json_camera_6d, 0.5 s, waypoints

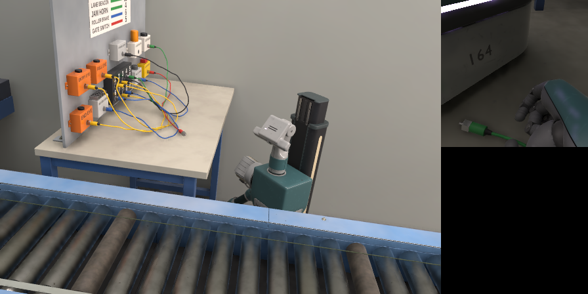R 74 564 2204, 42 90 12, -49 34 -80, 13, tips 17 27 106, 17 67 108, 6 43 74, -10 40 66, -21 39 60. Base. Camera 1486, 9 -90 -43
{"arm": {"position": [0.074, 0.564, 2.204], "rotation": [0.762, -0.281, -0.584, -0.489, 0.342, -0.802], "gripper": 0.013, "thumb": [0.017, 0.027, 0.106], "index": [0.017, 0.067, 0.108], "middle": [0.006, 0.043, 0.074], "ring": [-0.010, 0.040, 0.066], "little": [-0.021, 0.039, 0.060]}, "base": [0.000, 0.000, 0.000]}

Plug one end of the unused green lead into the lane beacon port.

{"arm": {"position": [0.095, 0.583, 2.197], "rotation": [0.740, -0.267, -0.617, -0.534, 0.325, -0.780], "gripper": 0.013, "thumb": [0.017, 0.027, 0.107], "index": [0.017, 0.067, 0.108], "middle": [0.006, 0.043, 0.075], "ring": [-0.010, 0.040, 0.066], "little": [-0.021, 0.039, 0.060]}, "base": [0.000, 0.000, 0.001]}
